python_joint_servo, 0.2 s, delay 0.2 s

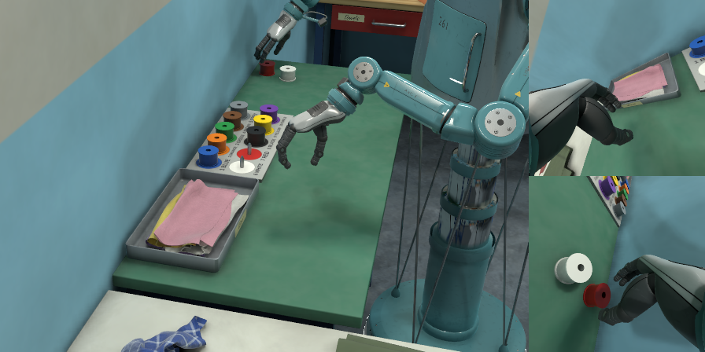R joints 99 98 -146 70 9 26 38, 287 -687 63, 20 -35 -91, 87 50 0, 64, tips 15 8 124, 21 86 126, 4 86 125. L joints 47 24 -54 99 13 -77 51, 555 109 147, 13 0 -99, -99 5 -13, 50, tips 15 -15 124, 21 -79 125, 4 -79 125. Torso joints 390. Base. Camera 1188 1389 917, -34 -80 -49, -92 38 2
right.servo_j([1.724, 1.704, -2.545, 1.217, 0.152, 0.461, 0.664])
right.gripper.move(0.064)
right.move_thumb(0.015, 0.008, 0.124)
right.move_index(0.021, 0.086, 0.126)
right.move_middle(0.004, 0.086, 0.125)
left.servo_j([0.813, 0.413, -0.934, 1.724, 0.235, -1.343, 0.892])
left.gripper.move(0.050)
left.move_thumb(0.015, -0.015, 0.124)
left.move_index(0.021, -0.079, 0.125)
left.move_middle(0.004, -0.079, 0.125)
torso.move(0.390)
base.move(0.000, 0.000, 0.000)

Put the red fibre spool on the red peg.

right.servo_j([1.706, 1.662, -2.591, 1.195, 0.299, 0.472, 0.565])
right.move_thumb(0.015, 0.007, 0.124)
right.move_index(0.021, 0.085, 0.126)
left.servo_j([0.814, 0.413, -0.934, 1.723, 0.235, -1.343, 0.891])
left.move_thumb(0.015, -0.014, 0.124)
